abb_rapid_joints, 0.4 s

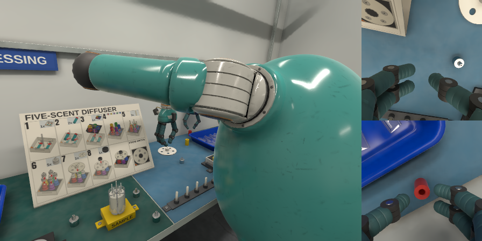R joints 89 38 -94 39 -69 71 132, 628 -251 65, 3 6 -100, 44 89 7, 28, tips 0 -23 145, 12 22 146, -12 22 147. L joints 90 53 -81 115 -90 80 -1, 386 106 131, 0 0 -100, 15 -99 0, 16, tips 0 17 145, 12 -16 146, -12 -16 147. Torso joints 485. Base. Camera -194 513 436, 74 -61 -28, -62 -78 5
T_ROB_R: MoveAbsJ [88.8,38.0,-94.3,39.0,-69.5,71.3,132.2], vmax, fine, tool0;
T_ROB_R: g_MoveTo 28.5;
T_ROB_R: Set_thumb [0.0,-23.3,145.4];
T_ROB_R: Set_index [11.5,22.5,146.4];
T_ROB_R: Set_middle [-11.5,22.1,146.6];
T_ROB_L: MoveAbsJ [90.4,53.0,-80.6,115.3,-90.1,80.1,-0.7], vmax, fine, tool0;
T_ROB_L: g_MoveTo 15.9;
T_ROB_L: Set_thumb [0.0,17.0,145.5];
T_ROB_L: Set_index [11.5,-15.9,146.3];
T_ROB_L: Set_middle [-11.5,-16.1,146.8];
Set_torso [484.8];
Set_base [0.0,0.0,0.0];

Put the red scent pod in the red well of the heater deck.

T_ROB_R: MoveAbsJ [86.5,35.6,-94.3,35.8,-69.8,69.2,130.7], vmax, fine, tool0;
T_ROB_R: g_MoveTo 18.4;
T_ROB_R: Set_thumb [0.0,-18.8,145.4];
T_ROB_R: Set_index [11.5,19.4,146.4];
T_ROB_R: Set_middle [-11.5,18.1,146.6];
T_ROB_L: g_MoveTo 16.4;
T_ROB_L: Set_thumb [0.0,17.3,145.6];
T_ROB_L: Set_index [11.5,-16.1,146.2];
T_ROB_L: Set_middle [-11.5,-16.4,146.2];
